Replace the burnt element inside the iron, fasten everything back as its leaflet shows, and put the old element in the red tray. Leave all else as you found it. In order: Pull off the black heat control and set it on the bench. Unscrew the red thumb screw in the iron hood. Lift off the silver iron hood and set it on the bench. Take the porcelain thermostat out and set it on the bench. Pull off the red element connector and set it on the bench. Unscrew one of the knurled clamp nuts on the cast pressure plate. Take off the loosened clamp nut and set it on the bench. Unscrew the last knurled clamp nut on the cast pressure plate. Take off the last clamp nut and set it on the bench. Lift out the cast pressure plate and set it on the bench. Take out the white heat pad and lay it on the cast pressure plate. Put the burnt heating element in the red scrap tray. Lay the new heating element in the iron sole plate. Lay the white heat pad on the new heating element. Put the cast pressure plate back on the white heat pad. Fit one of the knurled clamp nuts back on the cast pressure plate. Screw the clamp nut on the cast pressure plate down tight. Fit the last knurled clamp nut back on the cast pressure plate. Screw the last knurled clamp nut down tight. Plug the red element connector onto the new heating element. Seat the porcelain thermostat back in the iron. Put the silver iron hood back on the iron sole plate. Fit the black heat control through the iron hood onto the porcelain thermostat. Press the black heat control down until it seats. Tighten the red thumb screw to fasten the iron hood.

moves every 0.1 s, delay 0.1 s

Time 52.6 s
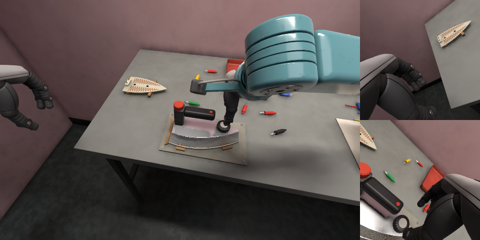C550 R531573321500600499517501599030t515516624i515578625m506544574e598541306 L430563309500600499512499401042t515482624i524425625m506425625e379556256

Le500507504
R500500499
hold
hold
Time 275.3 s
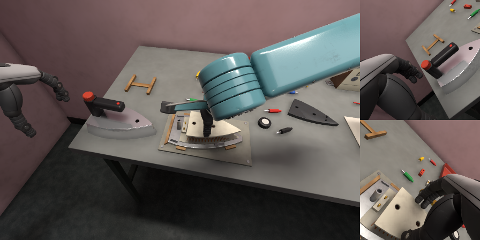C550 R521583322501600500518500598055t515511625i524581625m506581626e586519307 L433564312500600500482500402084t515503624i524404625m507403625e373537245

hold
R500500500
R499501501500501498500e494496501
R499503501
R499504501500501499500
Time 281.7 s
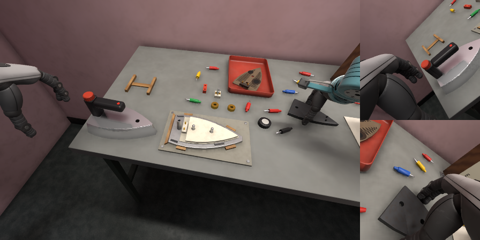C550 R602595344501600501557499582074t515502624i524590625m506593625e634533268 L433565312500600500482500402084t515503624i524404625m507403625e373537245

R500502499t500506500i500495500m500495500
Rt500506500i500494500m500495500
Rt500506500i500499500m500495500
Rt500501500m500495500
Rm500495500
Rm500495500
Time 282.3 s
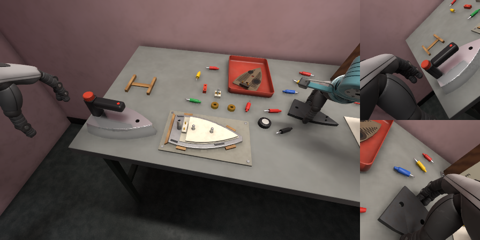C550 R602595344500600500557500582068t515506624i524588625m506589625e634533267 L433564312500600500482500402084t515503624i524404625m507403625e373537245

Rm500495500
hold
Rm500495500
hold
Rt501511500i500495500m500496500
Rt501522499i500490500m500492499
Rt502530496i499486499m500488498
hold
Rt502529496i499484499m500486498
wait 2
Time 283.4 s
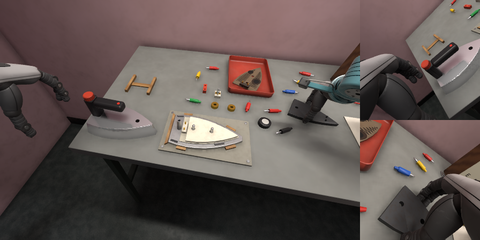C550 R602595344500600500557500582062t515508624i524587625m506584625e634533267 L433564312500600500482500402084t515503624i524404625m507403625e373537245

R500494500
R499484499
R495469499501499500500
R488459497501498500500
R472466494500496500500
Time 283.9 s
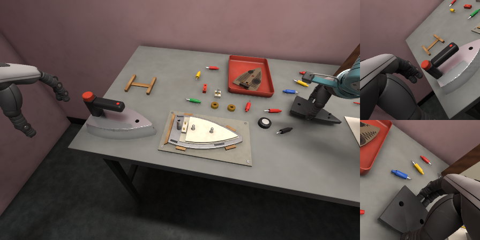C550 R600587343500600500557500582062t515508624i524587625m506584625e634531266 L433564312500600500482500402084t515503624i524404625m507403625e373537245

R457479490500494500500
R448490487500492500500e487487523
R446494487500492500500e485486526
R446496487499492500500e482486529
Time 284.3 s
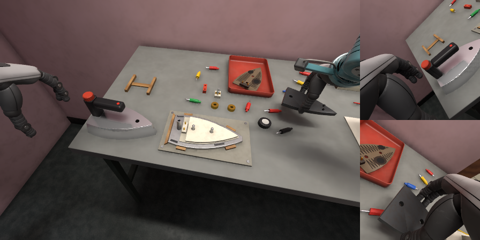C550 R582580338500600501548499587062t515508624i524587625m506584625e629526275 L433565312500600500482500402084t515503624i524404625m507403625e373537245

R446497487499492500500e479489531
R446497486500491501500e474488531
R447497486500491501500e470487531
R447496487500492500500e466485532
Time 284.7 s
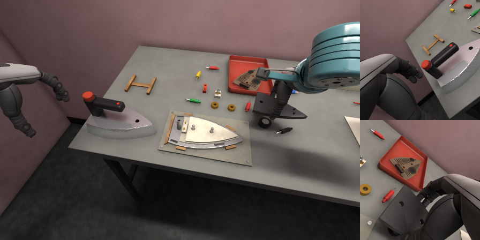C550 R560579332500600500537500593062t515508624i524587625m506584625e618521288 L433564312500600500482500402084t515503624i524404625m507403625e373537245

R446496487499492500500e461487532
R446496487499492500500e459490530
R447497487500492501500e455493527
R450501487500492501500e456495523
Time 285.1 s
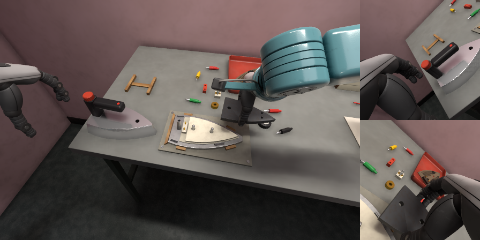C550 R537578326500600500526500596062t515508624i524587625m506584625e600517301 L433565312500600500482500402084t515503624i524404625m507403625e373537245

R454505489500492500500e458496519
R469512492500495500500
R485518495500498501500
R496514499
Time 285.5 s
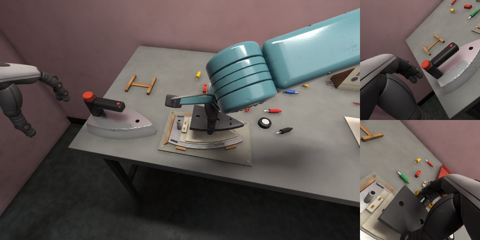C550 R521582322501600500518500598062t515508624i524587625m506583625e587518307 L433565312500600500482500402084t515503624i524404625m507403625e373537245

hold
hold
hold
hold
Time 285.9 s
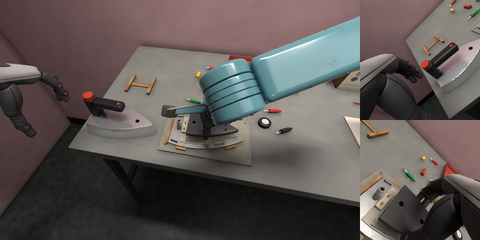C550 R520585322500600500518500598062t515508624i524587625m506583625e587519307 L433565312500600500482500402084t515503624i524404625m507403625e373537245

R500499500500500499500
R499500500499500496500
R499501500499501496500
R499502500
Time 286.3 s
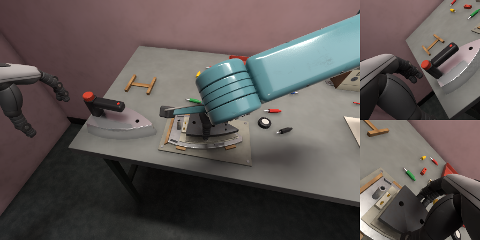C550 R520585322503600499518500598062t515508624i524587625m506583625e584519308 L433565312500600500482500402084t515503624i524404625m507403625e373537245

R500504500
R500504500
R500504500
R500504500
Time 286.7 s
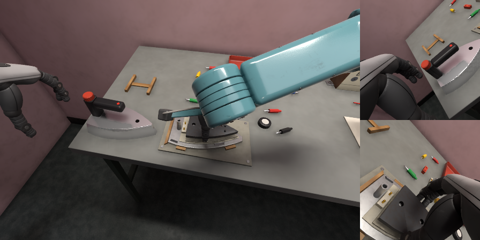C550 R520587322503600499518500598062t515508624i524587625m506583625e584520308 L433565312500600500482500402084t515503624i524404625m507403625e373537245

R500504500
R500504500
R500504500
R500504500
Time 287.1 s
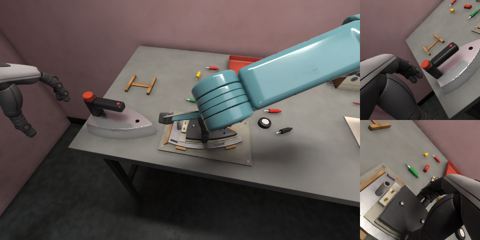C550 R520590322503600499518500598062t515508624i524587625m506583625e584522309 L433565312500600500482500402084t515503624i524404625m507403625e373537245

R500503499
R500499500
hold
R500499500
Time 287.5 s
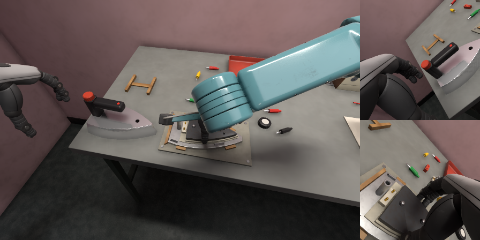C550 R520590322503600499518500598062t515508624i524587625m506583625e584522309 L433565312500600500482500402084t515503624i524404625m507403625e373537245

hold
Rt503529495
hold
R500500500t503526497i498486500m500488498
Rt501512499i499494500m500494499
Rt499500500i501500500m500501500
R500500499t500499500i500501500
Rt500499500i500502500m500502500
Rt500498500i500502500m500502500
Rt500496500i500503500m500503500
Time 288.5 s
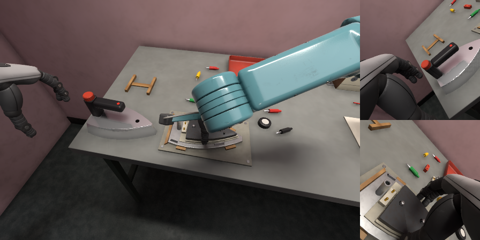C550 R520590322503600499518500598067t515506624i524590625m507586625e584522309 L433565312500600500482500402084t515503624i524404625m507403625e373537245

R500500500t500494500i500506500m500507500
Rt500496500i500504500m500506500
R500494500i500501500m500504500
R500485500i500498500m500501500
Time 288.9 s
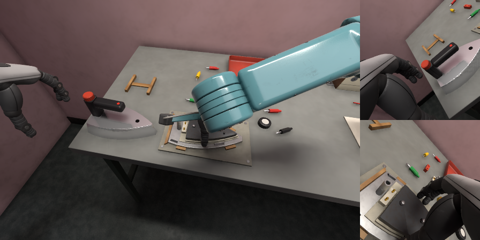C550 R520589322503600499518500598078t515501624i524594625m507592625e584522309 L433565312500600500482500402084t515503624i524404625m507403625e373537245

R500478500
R500475500
R500482500
Rt500501500
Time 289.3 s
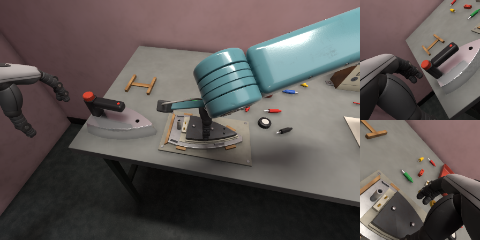C550 R520580322503600499518500598077t515501624i524593625m507593625e585517307 L433565312500600500482500402084t515503624i524404625m507403625e373537245

hold
hold
R500499500
Rt500498500i498503500m499491499
Rt500493500i495507500m498473489
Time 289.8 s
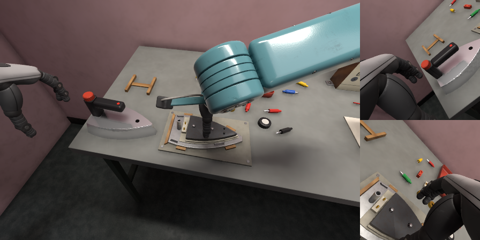C550 R520579322503600499518500598076t515501624i524593625m507592625e585517307 L433565312500600500482500402084t515503624i524404625m507403625e373537245

Rt500489499i493511499m499456467
Rt500489499i493510499m500463458
Rm502479462
hold
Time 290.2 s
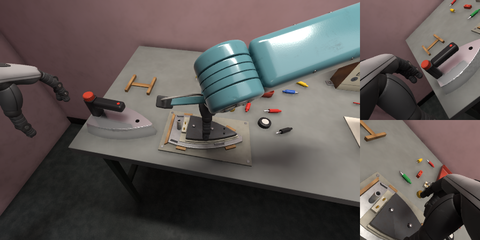C550 R520579322503600499518500598071t515491624i517604624m505550596e585517307 L433565312500600500482500402084t515503624i524404625m507403625e373537245

Rm501498491
hold
R501501503500498500500t500503501i500496501
R504502510500491500500t500509501i500491501
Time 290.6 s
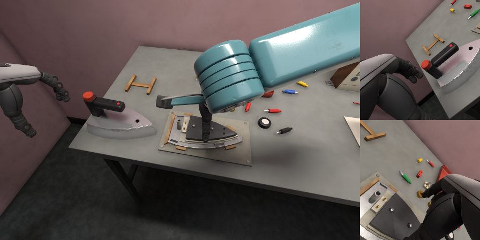C550 R520579322503600499518500598071t515488623i515604624m507544575e586517307 L433565312500600500482500402084t515503624i524404625m507403625e373537245

R508504520500482500500t500511501i500487501e527503491
R512506532500472501500t500512501e541509485
R515507540500464502500t500511500i500491499e548513479
R517508544500460502500t500511500i500489500e544515478
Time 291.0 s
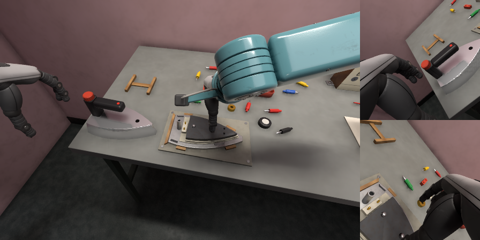C550 R524581332503600499487501599051t515501625i515590626m507543574e600520302 L433564312500600500482500402084t515503624i524404625m507403625e373537245

R517507543500461502500t500510500i500489500e530513483
R514507536500468502500t500511500i500488500e518512490
R510504527501478502500t500510500i500489500e509508495
R505501514501489502500t500509500i500495500e503502498
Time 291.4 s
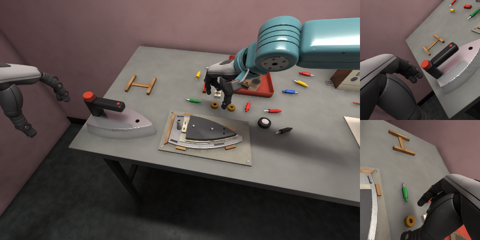C550 R530585348501600500441501581032t515513625i515577626m507543574e609525297 L433565312500600500482500402084t515503624i524404625m507403625e373537245

Rt500500499e501500499
Rt501505499i501491498m500500499
R500501500500500500500t500501500i499498500m499500500
Rt500504500i499499500
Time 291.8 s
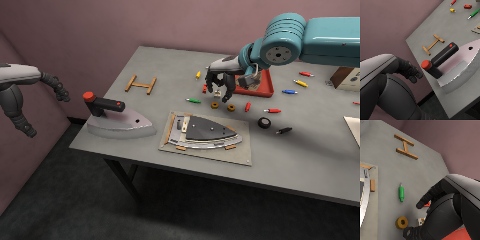C550 R530585351500600501436500577022t515519624i516569625m507543574e609525297 L433565312500600500482500402084t515503624i524404625m507403625e373537245

Ri500499500
R500507499t499500500i500501500
R500517498t500503500i500497500
R500524499t500501500i500502500
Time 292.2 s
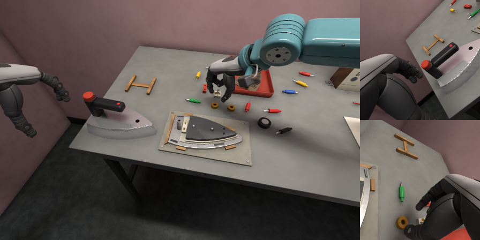C550 R530587351500600500436500577020t515521624i516569625m506543574e609527298 L433565312500600500482500402084t515503624i524404625m507403625e373537245

R500526499
R500519499
hold
R500501500
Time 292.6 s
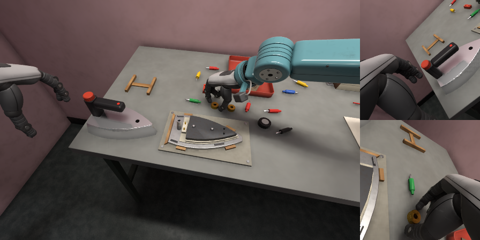C550 R530595350500600500436500577020t515522624i516570625m506543574e609530298 L433565312500600500482500402084t515503624i524404625m507403625e373537245

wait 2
Rt500503500i499498500
Rt500504500i499497500
hold
R500501501t500505500i500496500
Ri500496500
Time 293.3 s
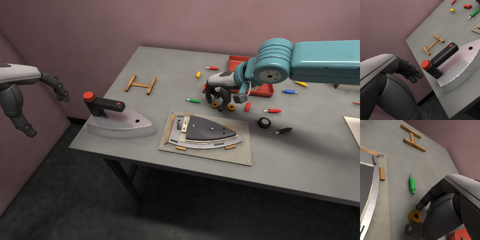C550 R530595350500600500436500577015t515525624i515568625m506543574e609530298 L433565312500600500482500402084t515503624i524404625m507403625e373537245

Rt500504500i500496500
Rt500505500i500495500
Ri500495500
Rt500505500i500495500
R500500500500498500500t500501500i500498500
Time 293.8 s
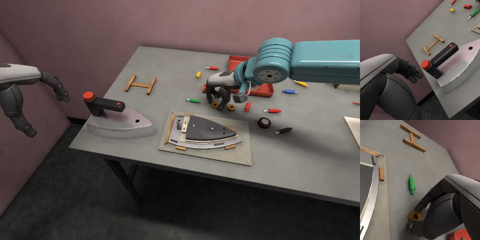C550 R530595350500600500436500577010t515529625i515565626m506543574e609530298 L433565312500600500482500402084t515503624i524404625m507403625e373537245

R500496500500491500500t501507498i501493498m501500499
R500491500500483500500t501512496i502487496m501500497
R500484499500474500500t502516495i503484495
R499481498500466499500t501515495m500500497
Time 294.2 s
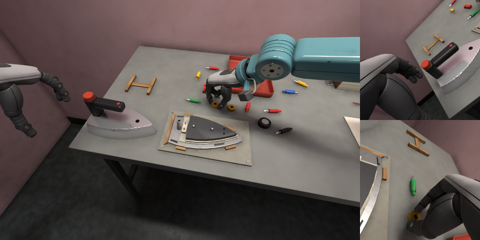C550 R530593350500600500424500564008t515530624i515563625m507543572e609530298 L433565312500600500482500402084t515503624i524404625m507403625e373537245

R496480496500459500500t501516495m500500497e493511506
R492481491499453500500i502484494m500500497
R490484486499450500500m500500497
R486488482500448500500
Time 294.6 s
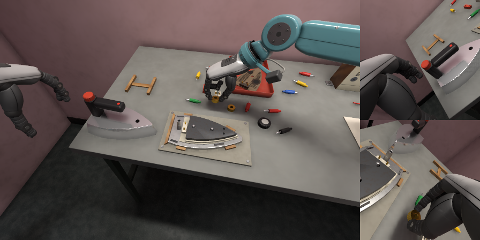C550 R528585347501600500400501509007t515531624i516562625m507544569e604534302 L433565312500600500482500402084t515503624i524404625m507403625e373537245

R484493478500448500500i502485495m500500497
R482496475500448500500e461501519
R482497474500448499500t502516495m500500497e457498518
R482497474500448499500e455495515
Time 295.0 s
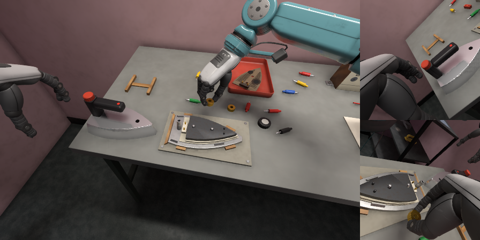C550 R522582338499600501421500438007t515531624i516562625m507544566e588535309 L433565312500600500482500402084t515503624i524404625m507403625e373537245

R482498474500448499500e453494512
R482498475500449499500m500501498e453494509
R484500478500456499500e460497506
R488506484500467499500e471501503
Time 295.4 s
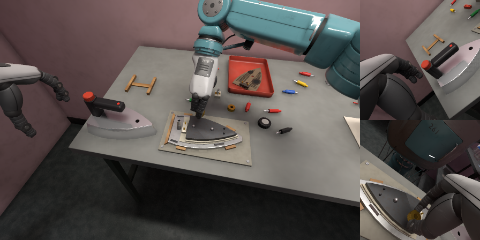C550 R514580327499600500484500401007t515531624i516562625m507544564e570533313 L433565312500600500482500402084t515503624i524404625m507403625e373537245

R493508490500480499500
hold
R500501499500498500500
hold
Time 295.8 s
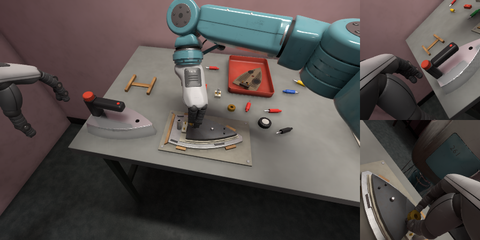C550 R512582323500600500509500400008t515531624i516562625m507545563e566534313 L433564312500600500482500402084t515503624i524404625m507403625e373537245

hold
hold
R500501501499500500500
R501502502498500500500
R501504501
